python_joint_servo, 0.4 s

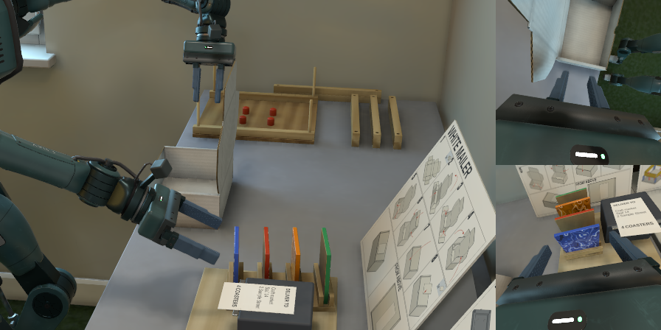R joints 93 65 -123 98 -3 -25 -77, 605 -355 916, 88 9 -46, 10 -99 0, 110. L joints 96 45 -99 87 -66 71 -52, 517 166 983, 0 -41 -91, -100 0 0, 36. Torso joints 393. Base. Camera 779 -1554 1575, -9 91 -40, 99 11 2
right.servo_j([1.619, 1.131, -2.148, 1.716, -0.054, -0.432, -1.336])
right.gripper.move(0.110)
left.servo_j([1.679, 0.793, -1.719, 1.526, -1.155, 1.231, -0.911])
left.gripper.move(0.036)
torso.move(0.393)
base.move(0.000, 0.000, 0.000)

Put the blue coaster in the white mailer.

right.servo_j([1.546, 1.019, -2.100, 1.557, -0.075, -0.389, -1.283])
